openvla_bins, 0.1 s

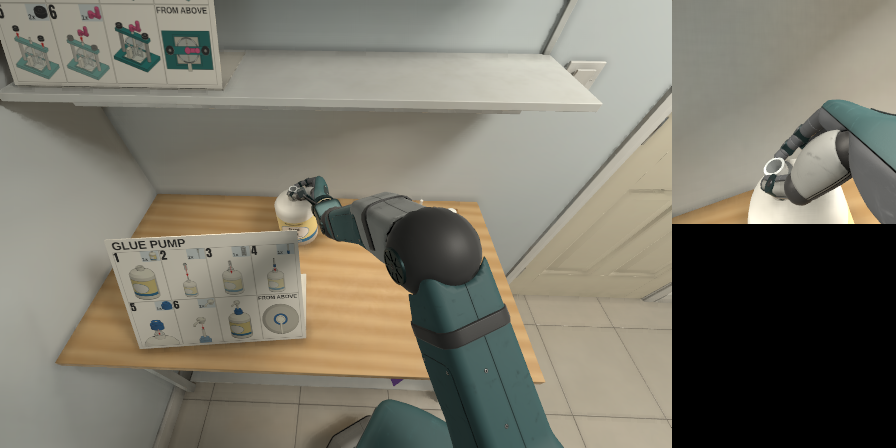R -117 -99 839, -80 -4 60, 46 -69 56, 11, tips 15 27 124, 16 61 126, 7 44 63. Base. Head 34 50. Camera 779, 0 -64 -77

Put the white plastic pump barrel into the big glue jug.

129 128 127 128 128 128 37 128 126 128 127 130 128 128 128 128 128 128 128 128 128
